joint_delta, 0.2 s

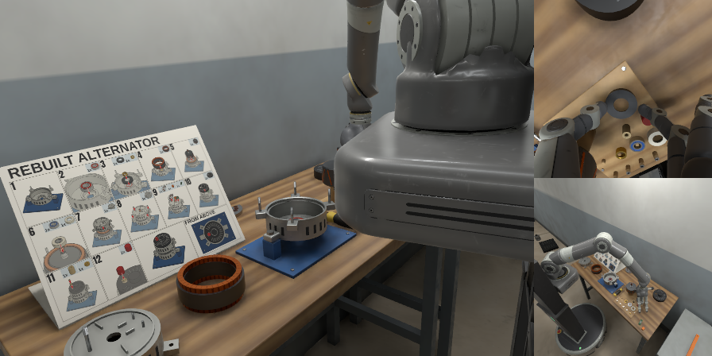R joints 59 61 -8 81 -2 46 63, 341 -568 33, 0 0 -100, -82 -58 0, 52, tips 0 -39 176, 30 122 159, 0 37 178, -30 125 157. Torso joints 855. Base. Camera 21 530 433, 47 -82 -31, -88 -48 -7

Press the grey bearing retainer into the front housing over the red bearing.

R500502500500501497501499t500500500i500503498m500500500r500500500
